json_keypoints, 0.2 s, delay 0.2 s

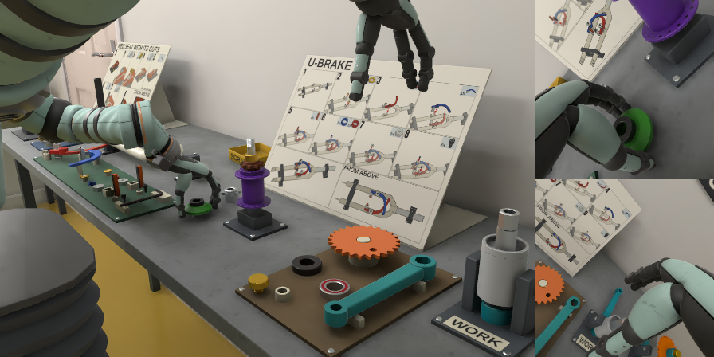R 451 -350 1111, 0 0 -100, 100 0 0, 81, tips 13 -10 103, 18 89 104, 3 90 105. L 435 86 839, 0 0 -100, -100 -3 0, 55, tips 13 -5 105, 20 -73 105, 6 -73 105. Base. Camera 8 -720 1203, 56 76 -33, 80 -60 -4
{"right": {"points": [451.5, -349.8, 1231.5, 400.7, -349.7, 1111.6, 501.3, -349.7, 1111.3], "thumb": [12.6, -10.3, 103.3], "index": [17.8, 89.0, 104.3], "middle": [3.4, 89.6, 105.3]}, "left": {"points": [435.1, 86.3, 959.2, 397.1, 85.3, 839.3, 472.3, 87.7, 839.1], "thumb": [13.3, -5.3, 104.7], "index": [20.2, -73.2, 105.3], "middle": [5.6, -73.0, 105.4]}, "base": [0.0, 0.0, 0.000]}

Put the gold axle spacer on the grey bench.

{"right": {"points": [451.2, -349.9, 1231.7, 400.4, -349.7, 1111.8, 501.0, -349.7, 1111.5]}, "left": {"points": [434.7, 86.2, 962.3, 393.4, 85.0, 842.4, 475.5, 87.7, 842.2], "thumb": [12.3, -1.8, 104.7], "index": [20.2, -76.4, 105.3], "middle": [5.6, -76.0, 105.3]}, "base": [-0.1, -0.1, 0.000]}
